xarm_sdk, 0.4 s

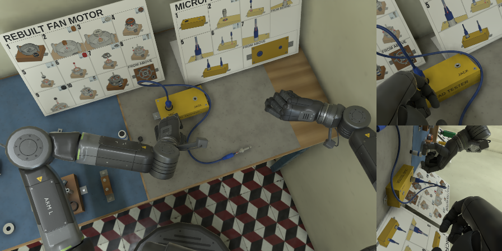R 622 -196 967, 74 54 -40, -51 84 19, 12, tips 17 28 107, 17 66 108, 6 43 74, -10 40 66, -22 39 59. L 499 58 874, 15 -28 -95, -92 -39 -3, 9, tips 18 -30 106, 18 -64 108, 7 -44 74, -10 -40 66, -21 -39 60. Base. Camera 200 4 1876, 31 4 -95, 14 -99 0
right.set_servo_cartesian([621.9, -195.7, 967.2, 155.0, 63.7, -171.3])
right.set_gripper_position(109)
right.move_thumb(16.8, 27.5, 106.7)
right.move_index(17.4, 66.3, 108.0)
right.move_middle(5.7, 43.4, 74.3)
right.move_ring(-9.8, 40.3, 66.0)
right.move_little(-21.5, 38.8, 59.1)
left.set_servo_cartesian([498.9, 58.2, 873.5, -178.2, -18.6, -67.3])
left.set_gripper_position(80)
left.move_thumb(17.5, -29.9, 106.4)
left.move_index(17.9, -64.0, 107.8)
left.move_middle(6.6, -43.9, 74.1)
left.move_ring(-9.7, -39.8, 66.1)
left.move_little(-21.2, -38.8, 59.7)
base.move(0.0, 0.0, 0.0)

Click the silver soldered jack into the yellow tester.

right.set_servo_cartesian([621.6, -195.4, 967.5, 155.4, 63.7, -171.0])
right.set_gripper_position(113)
right.move_thumb(16.5, 26.7, 106.8)
right.move_index(17.2, 66.7, 107.9)
right.move_middle(6.0, 43.6, 74.2)
right.move_ring(-9.9, 40.5, 65.5)
right.move_little(-21.3, 38.8, 59.2)
left.set_servo_cartesian([484.6, -33.9, 857.1, -178.8, -12.5, -71.7])
left.set_gripper_position(55)
left.move_thumb(17.3, -30.3, 105.4)
left.move_index(17.8, -62.0, 106.8)
left.move_middle(6.6, -43.9, 73.1)
left.move_ring(-9.7, -39.9, 65.5)
left.move_little(-21.2, -39.8, 59.2)
base.move(0.0, 0.1, 0.0)
